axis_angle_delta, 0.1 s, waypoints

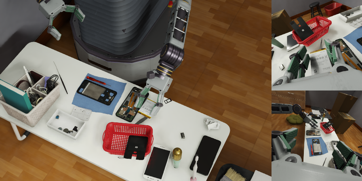R 491 55 263, 21 86 -47, 96 -26 -6, 112. L 567 423 62, 83 -6 -56, -7 -100 0, 59. Camera 1414 900 1558, -49 -30 -82, -48 87 -3

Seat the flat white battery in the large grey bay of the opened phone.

right position: 0.0 0.0 0.0; rotation: 0.58 -0.81 -0.11 0.1
left position: -0.7 -2.5 -0.2; rotation: -0.01 -0.09 -1.00 3.1; gripper: 5.5
